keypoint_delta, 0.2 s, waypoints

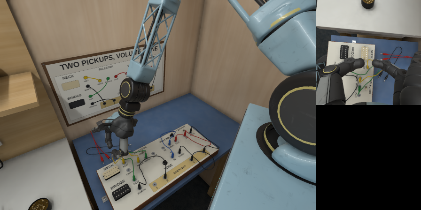R -179 553 443, -38 90 -22, -59 -5 81, 18, tips 0 -22 157, 30 124 158, 0 19 160, -30 124 157. Base. Camera 724, 1 59 81, 100 -2 0

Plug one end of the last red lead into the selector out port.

R490496495496506521511506520t500499500i500502498m500500500r500500500
